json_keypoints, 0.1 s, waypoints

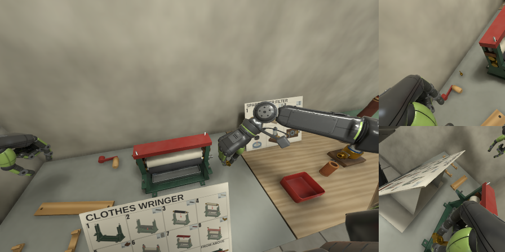R 366 -238 236, 1 0 -100, -8 100 0, 5, tips 16 32 124, 16 59 126, 6 44 66, -10 42 59, -22 40 54. L 434 343 337, 0 0 -100, -91 42 0, 21, tips 15 -21 124, 15 -73 125, 6 -43 74, -10 -40 66, -21 -39 59. Base. Head -14 40. Camera 105 -21 669, 75 -19 -64, -25 -97 0
{"right": {"points": [365.4, -238.0, 356.0, 367.0, -250.5, 236.0, 365.1, -226.1, 236.0], "thumb": [15.5, 31.9, 124.3], "index": [15.7, 58.8, 125.8], "middle": [6.4, 44.0, 66.4], "ring": [-9.7, 41.8, 58.9], "little": [-21.6, 40.3, 53.6]}, "left": {"points": [434.5, 343.8, 457.1, 415.3, 351.8, 337.1, 452.9, 334.6, 337.1], "thumb": [15.1, -21.4, 124.2], "index": [14.6, -72.6, 125.4], "middle": [6.2, -43.0, 73.6], "ring": [-10.0, -40.4, 66.2], "little": [-21.0, -39.3, 59.3]}, "base": [0.0, 0.0, 0.000], "head": [-0.250, 0.690]}

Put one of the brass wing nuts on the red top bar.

{"right": {"points": [404.5, -226.8, 390.3, 406.0, -237.0, 270.3, 404.7, -217.0, 270.3], "thumb": [15.7, 38.3, 122.8], "index": [16.2, 52.6, 124.1], "middle": [6.3, 43.8, 66.6], "ring": [-9.9, 40.4, 58.1], "little": [-21.4, 40.3, 53.8]}, "left": {"points": [434.0, 344.4, 457.9, 415.5, 352.5, 337.9, 452.8, 335.4, 338.0], "thumb": [15.3, -20.8, 124.2], "index": [14.9, -73.0, 125.5], "middle": [5.8, -43.7, 73.0], "ring": [-10.0, -40.2, 65.4], "little": [-21.4, -39.3, 58.6]}, "base": [0.1, -0.2, 0.000]}
